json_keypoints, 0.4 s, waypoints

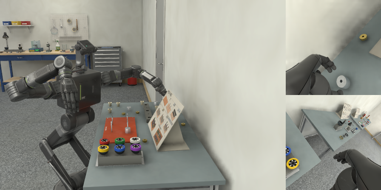R 473 -430 322, 0 0 -100, 88 -47 0, 96, tips 15 -12 123, 21 106 124, 4 106 125, -13 107 122, -28 104 102. L 487 472 75, 0 -1 -100, -90 -43 0, 54, tips 15 -12 124, 23 -81 126, 6 -81 125, -10 -40 66, -21 -39 60. Base. Camera 1460 -1211 706, -57 78 -26, 81 59 -1
{"right": {"points": [473.2, -429.9, 442.3, 421.8, -402.2, 322.5, 524.1, -456.8, 322.1], "thumb": [15.0, -12.0, 123.1], "index": [21.1, 105.6, 124.2], "middle": [3.9, 106.3, 125.3], "ring": [-12.5, 106.7, 121.6], "little": [-28.1, 104.4, 102.2]}, "left": {"points": [487.5, 472.8, 194.7, 454.1, 455.9, 74.9, 520.8, 487.9, 74.6], "thumb": [15.0, -12.1, 124.3], "index": [23.3, -81.0, 125.6], "middle": [6.5, -81.2, 125.1], "ring": [-9.6, -40.3, 65.7], "little": [-21.5, -39.3, 59.5]}, "base": [0.0, 0.0, 0.000]}

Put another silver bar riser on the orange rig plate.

{"right": {"points": [472.9, -430.8, 442.1, 421.6, -403.1, 322.3, 523.9, -457.7, 321.9]}, "left": {"points": [489.9, 475.5, 193.4, 456.8, 458.8, 73.4, 523.8, 491.0, 73.4], "thumb": [15.0, -12.4, 124.3], "index": [23.3, -81.5, 124.8], "middle": [6.4, -81.3, 125.1], "ring": [-9.7, -39.5, 64.8], "little": [-21.3, -39.4, 59.2]}, "base": [0.1, -0.1, 0.000]}
